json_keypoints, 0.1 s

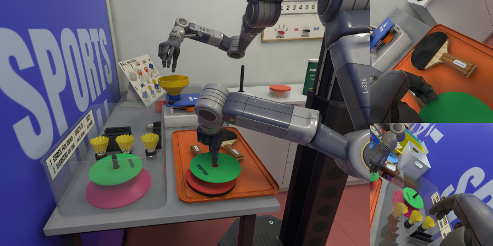R 433 -284 284, 21 31 -93, 30 88 36, 85, tips 15 -4 124, 23 97 125, 7 96 125, -10 40 66, -21 39 60. L 321 92 75, 1 -2 -100, 17 98 -1, 48, tips 16 -18 124, 23 -79 126, 7 -82 125, -10 -41 57, -22 -41 52. Base. Camera 450 653 435, -7 -91 -40, -100 9 -3
{"right": {"points": [407.1, -320.9, 394.7, 417.0, -330.0, 264.3, 448.7, -237.2, 302.7], "thumb": [14.7, -3.8, 124.0], "index": [23.5, 96.6, 125.3], "middle": [6.9, 96.4, 124.7], "ring": [-9.9, 40.1, 65.9], "little": [-21.5, 38.8, 59.5]}, "left": {"points": [319.4, 93.9, 194.7, 326.5, 125.4, 74.3, 314.6, 58.6, 75.2], "thumb": [15.6, -17.9, 124.1], "index": [23.3, -79.3, 125.6], "middle": [6.5, -82.3, 125.4], "ring": [-9.9, -41.2, 57.2], "little": [-21.6, -41.0, 52.0]}, "base": [0.0, 0.0, 0.000]}

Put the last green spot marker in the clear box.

{"right": {"points": [407.3, -320.8, 394.5, 417.2, -330.1, 264.1, 448.9, -237.1, 302.6], "thumb": [14.7, -3.7, 124.0], "index": [23.5, 96.5, 125.3], "middle": [6.8, 96.5, 124.5], "ring": [-9.9, 40.2, 65.5], "little": [-20.9, 38.9, 58.9]}, "left": {"points": [327.6, 101.0, 238.6, 334.7, 117.9, 117.1, 328.2, 65.4, 121.0], "thumb": [16.1, -27.0, 123.0], "index": [23.0, -76.9, 125.4], "middle": [6.5, -76.4, 124.3], "ring": [-10.4, -41.6, 56.9], "little": [-21.5, -41.8, 51.2]}}
